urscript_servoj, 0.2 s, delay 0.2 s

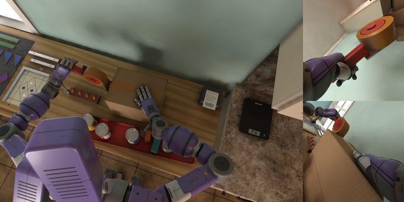R joints 102 56 -103 128 17 -43 68, 482 -71 187, 36 15 -92, 73 57 38, 29, tips 55 104 74, 27 144 96, 4 153 102, -18 145 97. L joints 51 66 -49 82 53 51 -20, 601 361 307, 100 -7 3, 6 55 -83, 0, tips 39 -73 95, 20 -39 109, 5 -33 73, -8 -28 75. Torso joints 481. Base. Camera 153 -181 1219, 33 8 -94, 26 -97 1
servoj([1.7791, 0.9699, -1.7986, 2.2302, 0.2899, -0.7451, 1.1847]) # right
rq_move(177) # right
set_thumb([0.055, 0.104, 0.074]) # right
set_index([0.027, 0.144, 0.096]) # right
set_middle([0.004, 0.153, 0.102]) # right
set_ring([-0.018, 0.145, 0.097]) # right
servoj([0.8943, 1.1446, -0.8537, 1.4259, 0.9222, 0.8862, -0.3518]) # left
rq_move(255) # left
set_thumb([0.039, -0.073, 0.095]) # left
set_index([0.020, -0.039, 0.109]) # left
set_middle([0.005, -0.033, 0.073]) # left
set_ring([-0.008, -0.028, 0.075]) # left
set_torso([0.481])
set_base([0.000, 0.000, 0.0000])

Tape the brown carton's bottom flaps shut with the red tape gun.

servoj([1.7906, 0.9528, -1.8164, 2.2211, 0.3220, -0.7666, 1.1637]) # right
rq_move(176) # right
set_thumb([0.059, 0.101, 0.078]) # right
set_index([0.026, 0.141, 0.100]) # right
set_middle([0.004, 0.150, 0.106]) # right
set_ring([-0.017, 0.144, 0.097]) # right
servoj([0.9339, 1.2031, -0.8363, 1.5456, 0.8942, 0.7431, -0.4354]) # left
set_thumb([0.042, -0.092, 0.069]) # left
set_index([0.019, -0.034, 0.106]) # left
set_middle([0.005, -0.033, 0.071]) # left
set_ring([-0.008, -0.024, 0.068]) # left
set_base([0.000, 0.000, -0.0001])
